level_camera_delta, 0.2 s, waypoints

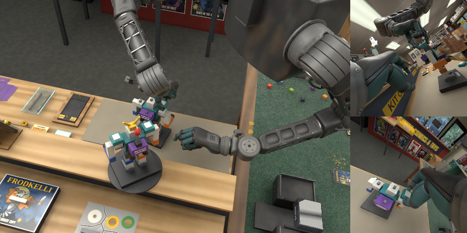R 1 773 742, -1 100 0, 42 0 91, 13, tips 15 26 124, 16 65 126, 6 45 63, -10 43 56. L 68 849 628, -75 65 12, 64 76 -11, 21, tips 14 -21 125, 15 -72 126, 6 -43 75, -10 -40 66. Base. Camera 979, 4 75 66, 100 -6 0

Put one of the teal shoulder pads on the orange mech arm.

R501502498501501502487t501517495i502483495m500500500r500500500 L500500500500500500501t500501500i500501500m500500500r500500500 B500500500
